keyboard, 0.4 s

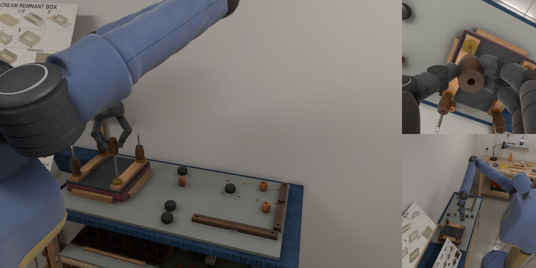R -320 543 1104, 2 100 1, -100 2 -4, 27, tips 0 -26 176, 15 23 177, -15 25 178. Base. Camera 801, 0 41 91, 100 -1 0

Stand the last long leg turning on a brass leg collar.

> a1 f10 x15 index 0 1 1
